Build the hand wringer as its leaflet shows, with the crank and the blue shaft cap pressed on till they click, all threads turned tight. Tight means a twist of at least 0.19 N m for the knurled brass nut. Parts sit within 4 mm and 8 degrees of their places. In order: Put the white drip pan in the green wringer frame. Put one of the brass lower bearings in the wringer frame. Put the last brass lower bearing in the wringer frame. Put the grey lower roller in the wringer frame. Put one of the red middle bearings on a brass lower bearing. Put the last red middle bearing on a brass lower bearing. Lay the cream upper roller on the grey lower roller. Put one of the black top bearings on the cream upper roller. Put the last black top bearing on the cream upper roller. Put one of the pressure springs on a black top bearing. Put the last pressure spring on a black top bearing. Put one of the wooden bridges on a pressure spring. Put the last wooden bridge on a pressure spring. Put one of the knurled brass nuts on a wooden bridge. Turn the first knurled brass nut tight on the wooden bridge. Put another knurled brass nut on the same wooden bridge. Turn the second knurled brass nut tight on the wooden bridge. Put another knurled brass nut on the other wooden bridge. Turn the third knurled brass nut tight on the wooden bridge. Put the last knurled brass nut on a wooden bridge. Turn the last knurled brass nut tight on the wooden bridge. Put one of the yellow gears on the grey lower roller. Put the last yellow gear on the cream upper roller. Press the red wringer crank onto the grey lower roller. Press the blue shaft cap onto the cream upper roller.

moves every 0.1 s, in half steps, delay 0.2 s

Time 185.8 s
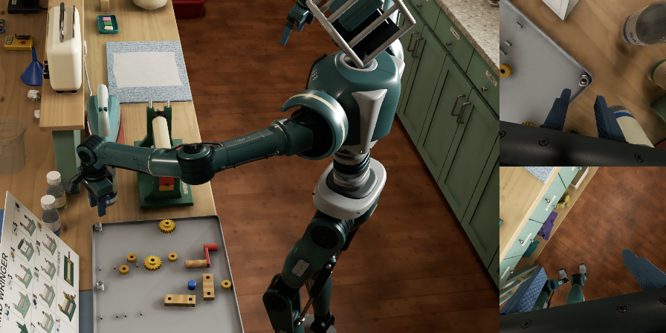C541 R564777740477597513549500587110e643741763 L429838582500600500435500576035e497763556

L500502500
hold
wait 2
L500508500
L500520500
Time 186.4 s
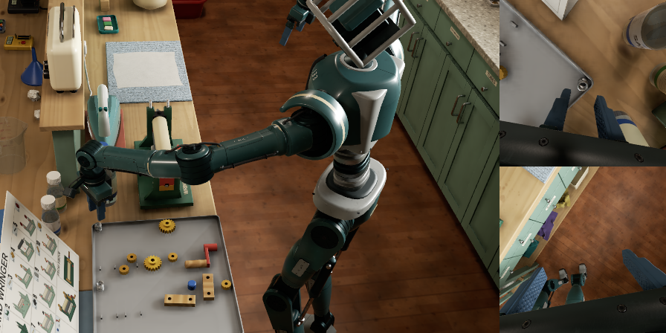C541 R564777740477597513549500587110e643741763 L428841582500600500434500575035e496765557

L500536500499500502500
L498544499
L498542499
L500534500
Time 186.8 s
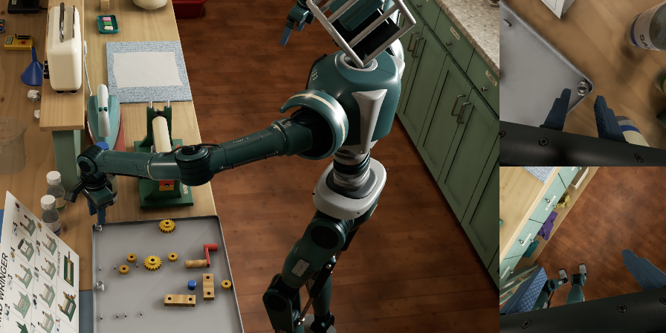C541 R564777740477597513549500587110e643741763 L428846582500600500434500575035e496767558

L500522500
L500512500
L500506500
hold
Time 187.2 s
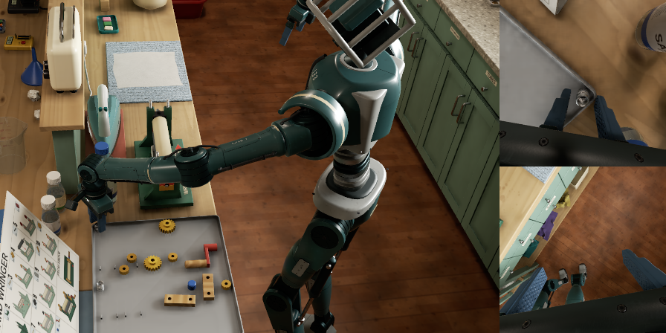C541 R564777740477597513549500587110e643741763 L428853582499600500434500575035e496771561

hold
L499500502500500500477
hold
hold
hold
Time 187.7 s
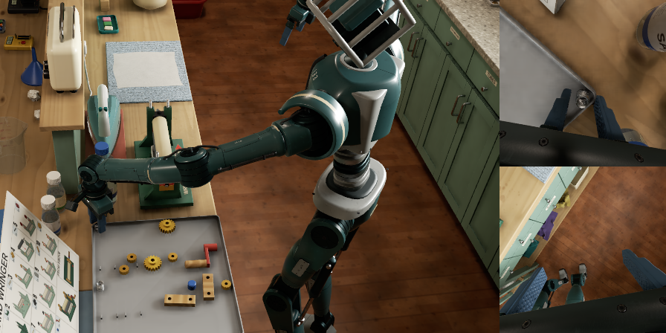C541 R564777740477597513549500587110e643741763 L428853582499600500434500575030e496771561

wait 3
L501498498500500500492
hold
L500500500
hold
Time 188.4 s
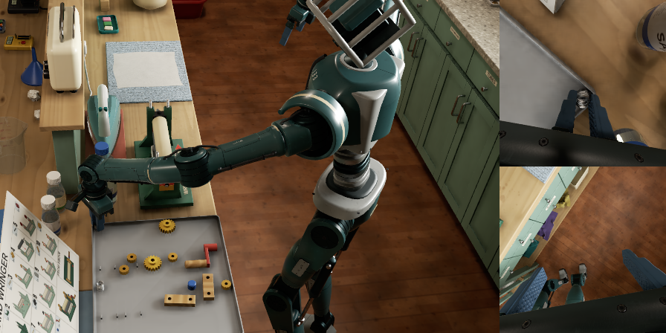C541 R564777740477597513549500587110e643741763 L428853582499600500434500575018e496771561

hold
hold
L500492500
L500480500
L500454500
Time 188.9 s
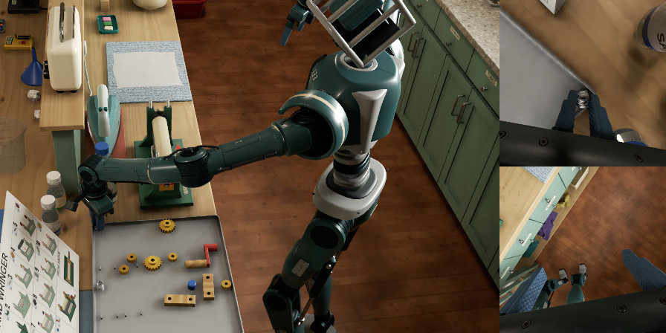C541 R564777740477597513549500587110e643741763 L428853582499600500434500575018e496771561

L500428500500502500500
L501402498500506500500
L501388498500510500500
L501380498500512500500e505448480
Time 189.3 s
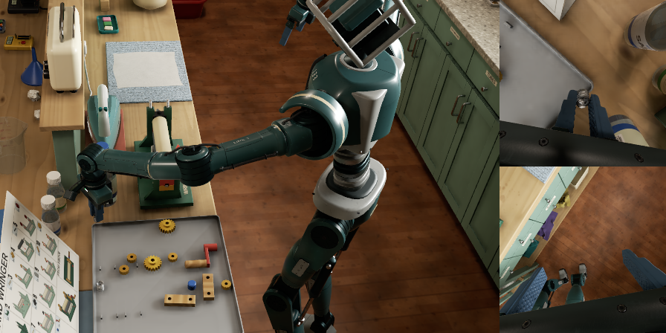C541 R564777740477597513549500587110e643741763 L428841582499600500435500576018e496767558

L500378500499512497500
L500376500499512497500
L502382505500512500500
L509398522500512500500
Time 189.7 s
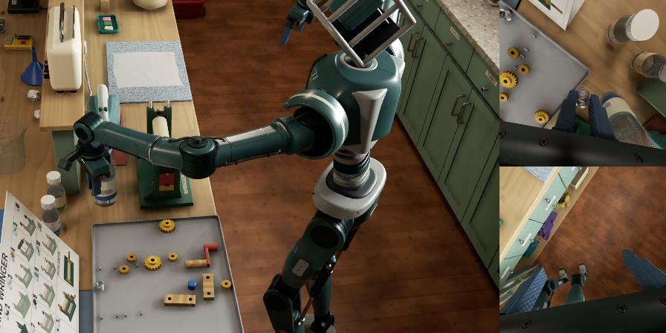C541 R564777740477597513549500587110e643741763 L428815582500600500442500581018e498756553

L516422546498512499500
L525454576498514499500
L533480600500514500500
L537494612501512498500
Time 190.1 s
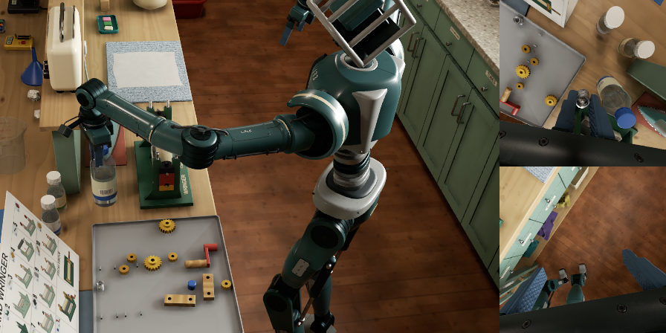C541 R564777740477597513549500587110e643741763 L430795589499600500450500586018e498749554

L539500615501510498500
L540500617500512500500e483490549
L540500617500512500500e482490557
L538500617502512501500e482492564
